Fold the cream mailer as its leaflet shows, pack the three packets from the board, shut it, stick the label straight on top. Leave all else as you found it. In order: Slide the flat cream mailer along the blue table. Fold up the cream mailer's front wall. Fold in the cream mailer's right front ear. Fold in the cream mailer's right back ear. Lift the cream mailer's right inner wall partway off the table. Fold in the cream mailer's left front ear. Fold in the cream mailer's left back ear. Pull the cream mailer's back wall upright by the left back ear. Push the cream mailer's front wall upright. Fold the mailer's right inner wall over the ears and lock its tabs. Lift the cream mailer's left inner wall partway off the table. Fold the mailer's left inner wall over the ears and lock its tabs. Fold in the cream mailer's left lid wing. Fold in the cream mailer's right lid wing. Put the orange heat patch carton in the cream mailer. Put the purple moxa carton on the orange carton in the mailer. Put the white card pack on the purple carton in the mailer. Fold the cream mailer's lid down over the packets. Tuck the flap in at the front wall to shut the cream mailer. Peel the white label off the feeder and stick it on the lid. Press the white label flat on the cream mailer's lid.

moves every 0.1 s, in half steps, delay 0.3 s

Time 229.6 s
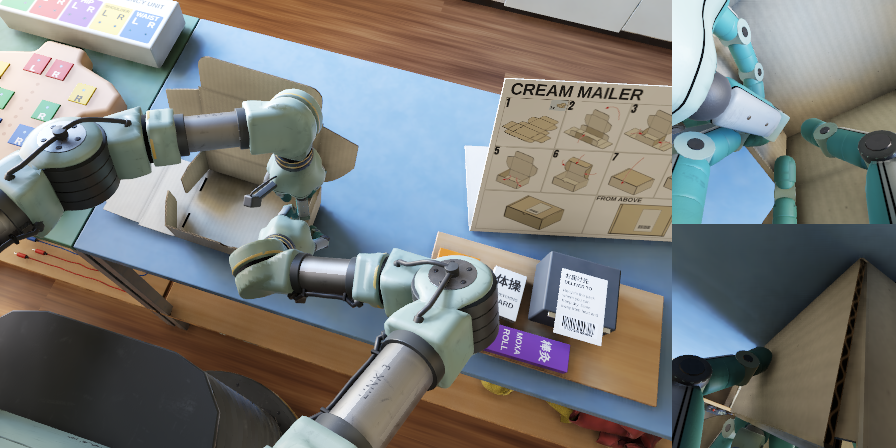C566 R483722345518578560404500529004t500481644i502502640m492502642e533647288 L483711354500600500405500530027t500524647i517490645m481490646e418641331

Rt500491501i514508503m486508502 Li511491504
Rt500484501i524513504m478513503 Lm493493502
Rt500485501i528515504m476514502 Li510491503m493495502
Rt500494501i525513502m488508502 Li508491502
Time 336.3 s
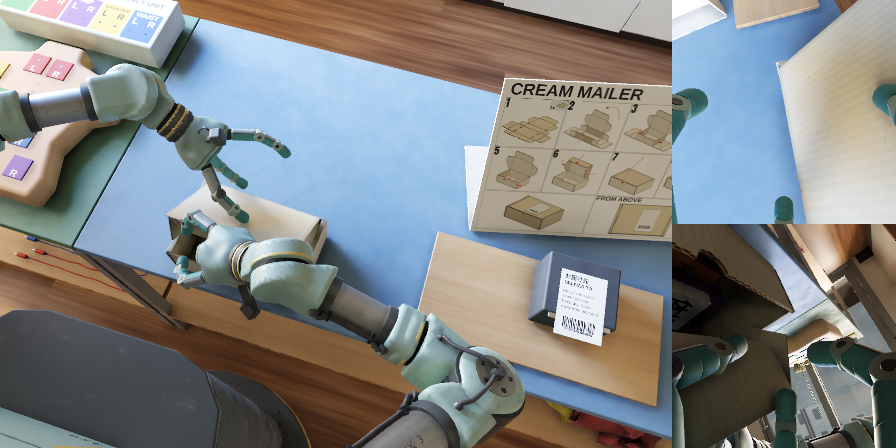C566 R443696326434564539427434483038t500464645i520511642m481512642e541666265 L465701358571563469482473405132t500579644i562464647m438464647e362649343

Rt500479502i517510503m477512504 Lt500495502
Rt500486500m483508501 Lt500497501
Rm490504500 Lt500499500
Rt500496500m500500499
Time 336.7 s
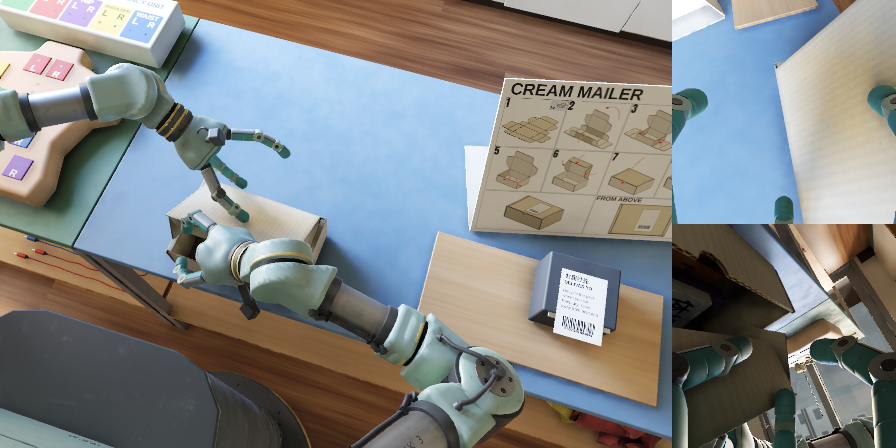C566 R443695326434564540426434483058t500459647i531518646m471518646e540666265 L464701357571563468482473405129t500575646i562464647m438464647e362649343

Rt500499500m504498500
Rt500501500m505498500
Rt500502500 Lt500502499
Rt500503500
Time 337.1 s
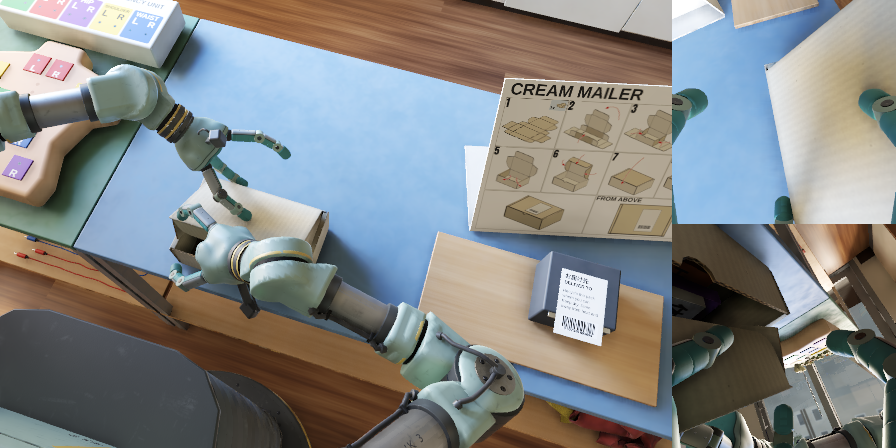C566 R443695326434564539426435483082t500448647i539523647m456525647e540666266 L464701357571563469482474405127t500570647i562464647m438464647e362649342

Rt500503500
R500496500502498499500t500504500 Lt500503500
Rt500504499
hold
